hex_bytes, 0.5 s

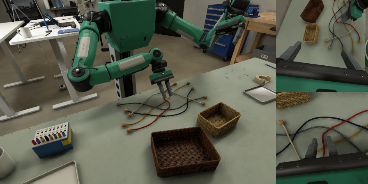R 125 450 601, 28 77 -58, -90 0 -43, 26. L 383 234 692, -45 67 -59, -43 41 80, 110. Camera 501, -3 58 82, 100 6 0

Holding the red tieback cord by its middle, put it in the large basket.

7D17F79918107FE7FDC2A800800800800800800000
